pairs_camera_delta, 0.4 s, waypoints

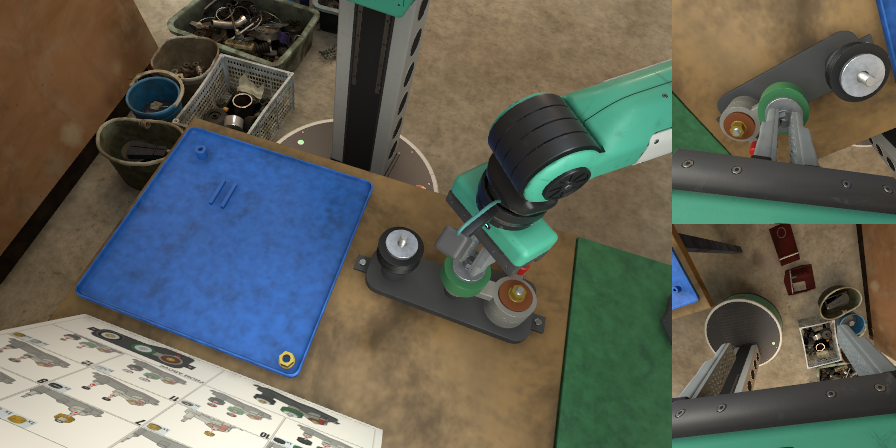R -447 -434 611, -4 52 85, -89 -40 21, 110. L 168 43 591, -4 52 85, -50 -75 43, 12. Camera 1472, 4 -52 -85

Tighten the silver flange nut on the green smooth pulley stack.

L: position x=+0 y=+0 z=+1 rotation rx=+0.0 ry=+0.0 rz=+0.0 grip=+13
